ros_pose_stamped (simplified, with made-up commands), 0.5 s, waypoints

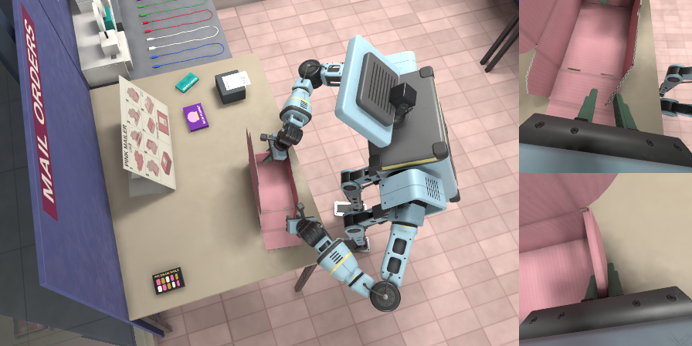R 545 -42 25, 45 7 -89, 18 -98 2, 9. L 434 238 59, 24 -56 -79, -97 -18 -17, 30. Base. Camera 601 803 1682, -2 -42 -91, -100 -2 3
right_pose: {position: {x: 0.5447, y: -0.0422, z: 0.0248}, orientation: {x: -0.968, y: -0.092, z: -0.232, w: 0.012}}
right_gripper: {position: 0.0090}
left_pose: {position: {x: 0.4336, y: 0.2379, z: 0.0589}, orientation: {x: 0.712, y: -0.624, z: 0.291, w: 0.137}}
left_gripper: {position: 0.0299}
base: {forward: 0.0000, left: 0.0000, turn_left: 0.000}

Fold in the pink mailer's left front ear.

right_pose: {position: {x: 0.5448, y: -0.0418, z: 0.0242}, orientation: {x: -0.967, y: -0.097, z: -0.236, w: 0.007}}
right_gripper: {position: 0.0048}
left_pose: {position: {x: 0.4823, y: 0.1871, z: 0.0512}, orientation: {x: 0.687, y: -0.614, z: 0.347, w: 0.177}}
left_gripper: {position: 0.0296}
base: {forward: 0.0001, left: 0.0000, turn_left: 0.000}
